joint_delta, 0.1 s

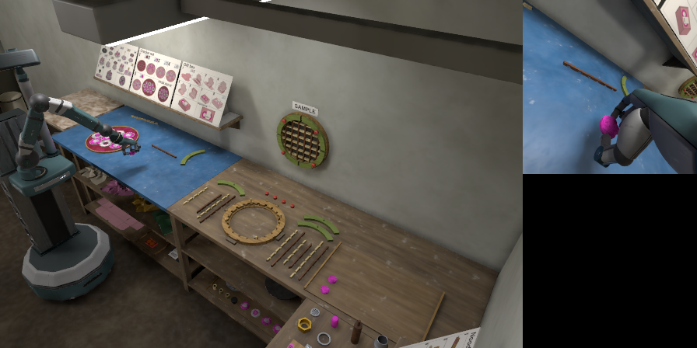R joints -63 22 115 6 0, 291 494 100, 0 0 -100, 45 89 0, 20, tips 16 23 106, 17 71 108, 7 45 63. Torso joints 514. Base. Camera 2167 -569 1393, -50 63 -59, 79 62 -1

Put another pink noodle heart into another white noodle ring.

R500500500500500485t500505498i500494498m500500500 B473500500
